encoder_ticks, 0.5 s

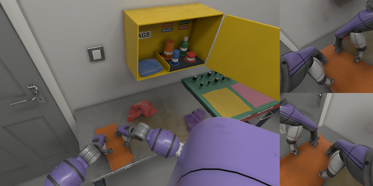R joints 69 29 -53 86 41 -54 32, 596 -64 18, -1 21 -98, 96 28 5, 58, tips 16 10 125, 21 83 125, 4 83 125, -12 84 121. L joints 81 29 -75 89 32 -54 63, 589 28 18, 3 -21 -98, -99 12 -5, 58, tips 15 -10 124, 21 -84 126, 4 -84 126, -12 -84 122. Torso joints 428. Base. Camera 169 12 824, 65 -28 -70, -38 -93 2
2836,2379,1443,3024,2510,1435,2408,58,16,10,125,21,83,125,4,83,125,-12,84,121,2972,2381,1195,3057,2410,1436,2766,58,15,-10,124,21,-84,126,4,-84,126,-12,-84,122,428,0,0,2048

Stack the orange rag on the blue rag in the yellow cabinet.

2834,2376,1442,3018,2508,1439,2406,49,15,16,125,21,78,125,4,78,125,-12,79,121,2970,2379,1195,3053,2411,1439,2765,51,15,-16,124,21,-80,126,4,-79,126,-12,-79,122,428,0,0,2048
